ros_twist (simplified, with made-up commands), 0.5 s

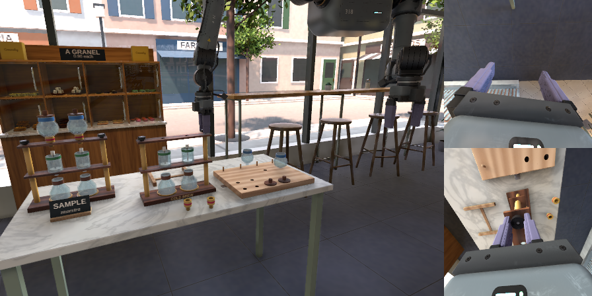R 47 -670 987, 0 0 -100, 97 23 0, 28. L 389 -50 1032, 0 0 -100, 0 100 0, 94. Base. Camera 1110 -818 1181, -95 20 -25, 21 98 -2

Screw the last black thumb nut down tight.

right_twist: {linear: {x: 0.000, y: 0.000, z: 0.000}, angular: {x: 0.00, y: 0.00, z: 0.43}}
right_gripper: {position: 0.043}
left_twist: {linear: {x: 0.000, y: 0.000, z: 0.000}, angular: {x: 0.00, y: 0.00, z: 0.00}}
left_gripper: {position: 0.094}
cmd_vel: {linear: {x: 0.000, y: 0.000}, angular: {z: 0.000}}
